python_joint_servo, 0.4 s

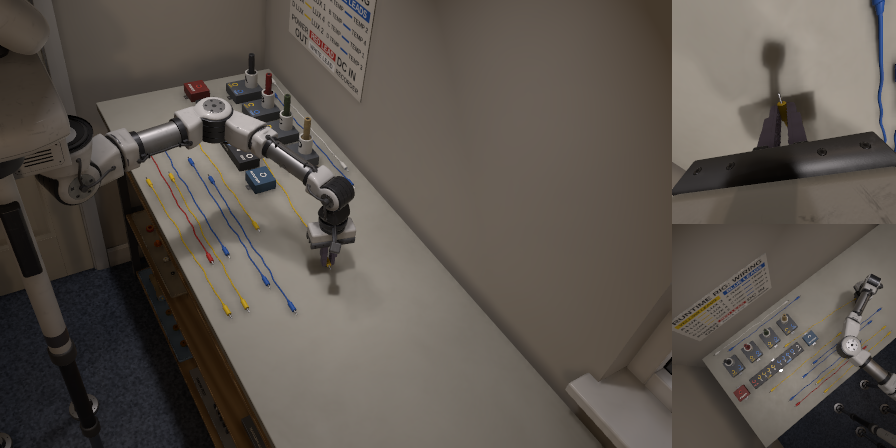R joints -15 91 96 85 -91 -84 35, 756 -264 889, 0 0 -100, -97 25 -1, 10. Torso joints 666. Base. Camera 110 -1125 2047, 44 57 -69, 85 -52 10
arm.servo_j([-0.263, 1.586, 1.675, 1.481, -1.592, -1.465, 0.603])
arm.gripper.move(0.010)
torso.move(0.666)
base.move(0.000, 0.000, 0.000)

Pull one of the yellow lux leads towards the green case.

arm.servo_j([-0.075, 1.569, 1.658, 1.455, -1.568, -1.477, 0.567])
arm.gripper.move(0.000)
